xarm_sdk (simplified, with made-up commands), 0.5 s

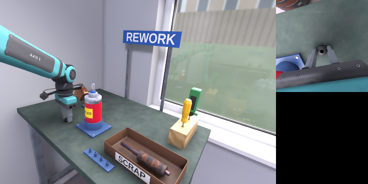R 439 510 796, 0 0 -100, -42 91 0, 33. Camera 415 -178 1168, 49 81 -32, 87 -49 9
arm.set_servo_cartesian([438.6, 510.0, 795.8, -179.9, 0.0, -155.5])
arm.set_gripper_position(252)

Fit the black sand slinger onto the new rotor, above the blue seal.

arm.set_servo_cartesian([442.4, 506.8, 891.7, -180.0, 0.0, -155.5])
arm.set_gripper_position(177)
